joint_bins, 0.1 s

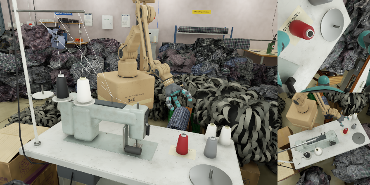R joints 8 41 160 13 51 22, 621 -40 1038, 64 9 -76, 65 -59 48, 106, tips 0 -63 120, 55 32 120, -55 32 120. Torso joints 248. Camera 1302 -861 1458, -75 58 -33, 60 80 3

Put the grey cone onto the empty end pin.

123 139 126 124 127 134 203 128 128 128 128 128 128 128 128 128 128
